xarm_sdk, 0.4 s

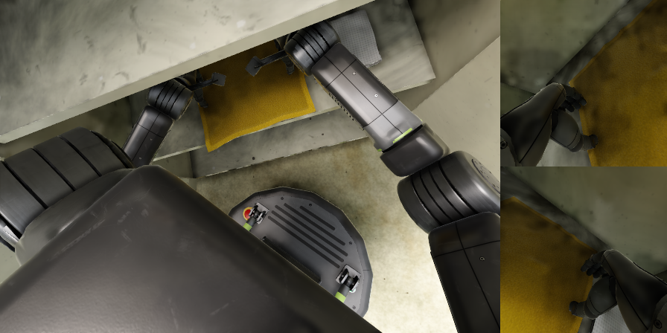R 519 292 452, -3 13 -99, 65 76 8, 61, tips 15 9 124, 21 85 125, 4 85 125, -12 86 122, -28 88 109. L 335 467 436, -8 9 -99, -65 -76 -2, 60, tips 15 -9 124, 21 -85 125, 4 -85 125, -12 -85 122, -28 -88 109. Camera 267 43 1002, -6 30 -95, 53 -80 -28
right.set_servo_cartesian([518.8, 292.0, 452.4, 175.1, -6.1, 140.1])
right.set_gripper_position(538)
right.move_thumb(15.0, 9.0, 124.4)
right.move_index(21.0, 84.8, 125.5)
right.move_middle(4.1, 84.7, 125.4)
right.move_ring(-12.4, 85.6, 121.7)
right.move_little(-27.6, 87.6, 108.9)
left.set_servo_cartesian([335.0, 466.9, 436.0, -179.1, 6.9, -40.4])
left.set_gripper_position(535)
left.move_thumb(15.0, -9.2, 124.4)
left.move_index(20.8, -84.6, 125.2)
left.move_middle(4.0, -84.5, 125.1)
left.move_ring(-12.4, -85.3, 121.6)
left.move_little(-27.5, -87.5, 109.3)

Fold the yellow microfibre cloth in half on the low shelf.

right.set_servo_cartesian([522.3, 307.6, 434.9, 178.6, -7.0, 139.6])
right.move_thumb(15.1, 8.2, 124.3)
right.move_index(20.9, 85.2, 125.4)
right.move_middle(4.1, 84.3, 125.3)
right.move_ring(-12.4, 85.4, 121.7)
right.move_little(-27.3, 87.3, 109.3)
left.set_servo_cartesian([334.6, 466.7, 435.4, -179.1, 6.9, -40.4])
left.set_gripper_position(543)
left.move_thumb(15.1, -8.6, 124.3)
left.move_index(20.8, -84.9, 125.2)
left.move_middle(4.0, -84.5, 124.9)
left.move_ring(-12.4, -85.0, 121.6)
left.move_little(-27.2, -87.7, 109.1)
